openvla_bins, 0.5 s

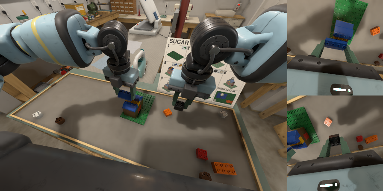R 132 29 349, 0 66 75, 93 27 -24, 31. L -76 -6 402, -1 66 75, 93 28 -24, 63. Base. Head 10 49. Camera 442, 0 -66 -75

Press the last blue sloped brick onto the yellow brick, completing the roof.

128 128 128 128 128 128 0 141 134 128 128 128 128 122 128 128 128 128 128
